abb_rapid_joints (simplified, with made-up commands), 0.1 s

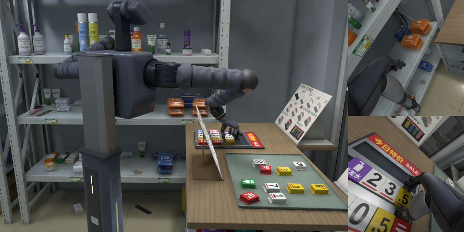R joints 85 51 -118 111 44 -84 130, 491 -314 33, -1 0 -100, 55 -83 0, 42, tips 15 18 124, 24 75 125, 6 75 125, -10 42 56, -22 42 51. L joints 25 81 8 139 81 -94 47, 383 324 329, 0 0 -100, -100 0 0, 96, tips 15 12 123, 21 -106 124, 4 -106 125, -12 -107 122, -28 -104 102. Torso joints 730. Base. Camera -928 -968 571, 79 56 -26, 58 -81 0
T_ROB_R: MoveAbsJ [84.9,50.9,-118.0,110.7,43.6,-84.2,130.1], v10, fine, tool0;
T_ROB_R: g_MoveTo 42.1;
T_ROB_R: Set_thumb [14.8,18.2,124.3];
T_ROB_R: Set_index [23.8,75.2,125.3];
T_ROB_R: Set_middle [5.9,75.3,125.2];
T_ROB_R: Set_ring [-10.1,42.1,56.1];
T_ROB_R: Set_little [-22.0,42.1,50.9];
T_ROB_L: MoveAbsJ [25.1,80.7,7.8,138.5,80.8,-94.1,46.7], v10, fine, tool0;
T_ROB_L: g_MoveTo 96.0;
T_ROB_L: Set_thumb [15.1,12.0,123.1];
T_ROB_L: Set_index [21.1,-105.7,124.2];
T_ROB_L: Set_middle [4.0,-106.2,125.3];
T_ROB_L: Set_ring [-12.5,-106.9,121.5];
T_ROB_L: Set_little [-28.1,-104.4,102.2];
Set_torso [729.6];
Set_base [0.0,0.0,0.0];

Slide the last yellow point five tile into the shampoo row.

T_ROB_R: MoveAbsJ [85.4,47.2,-117.9,106.8,45.8,-83.6,129.7], v200, fine, tool0;
T_ROB_R: g_MoveTo 27.6;
T_ROB_R: Set_thumb [17.1,46.7,116.8];
T_ROB_R: Set_index [22.5,60.2,122.3];
T_ROB_R: Set_middle [5.4,61.1,121.1];
T_ROB_R: Set_ring [-10.5,41.6,56.8];
T_ROB_R: Set_little [-21.5,41.7,51.1];
T_ROB_L: MoveAbsJ [24.7,80.4,8.3,138.7,80.7,-94.3,46.7], v20, fine, tool0;
Set_torso [730.5];
Set_base [-0.1,0.0,0.0];
